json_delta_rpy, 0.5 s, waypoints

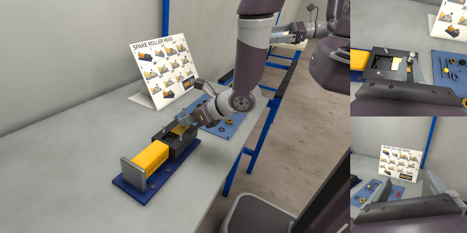R 325 -223 318, 94 26 -22, 31 -92 25, 94. L 427 302 92, 75 -2 -66, -3 -100 0, 14. Base. Camera 174 766 448, 45 -71 -54, -82 -56 6

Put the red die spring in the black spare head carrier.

{"right": {"position": {"x": -0.3, "y": -0.2, "z": 0.1}}, "left": {"position": {"x": -0.2, "y": 0.6, "z": 4.8}, "grip": 0.31}, "base": {"forward": 0.0, "left": -0.2, "turn_left": 0.0}}
